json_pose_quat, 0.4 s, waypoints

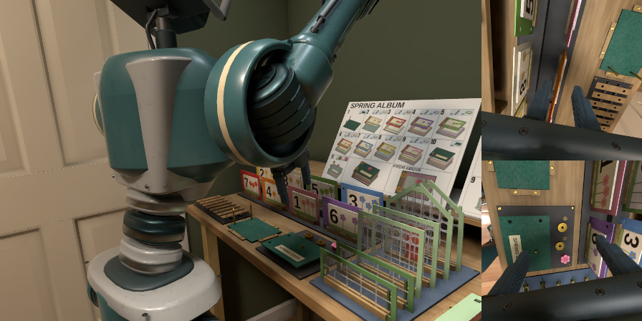R 354 -38 155, 26 0 -97, 97 0 26, 94. L 521 161 174, 4 -1 -100, -97 26 -4, 31. Base. Camera -300 -516 409, 68 71 -20, 71 -70 -7
{"right": {"position": [0.354, -0.038, 0.155], "rotation": [0.090, 0.701, 0.702, 0.092], "gripper": 0.094}, "left": {"position": [0.521, 0.161, 0.174], "rotation": [0.015, -0.610, 0.792, -0.015], "gripper": 0.031}, "base": [0.000, 0.000, 0.000]}

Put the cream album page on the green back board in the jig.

{"left": {"position": [0.598, 0.158, 0.155], "rotation": [0.016, -0.613, 0.790, -0.016], "gripper": 0.026}}
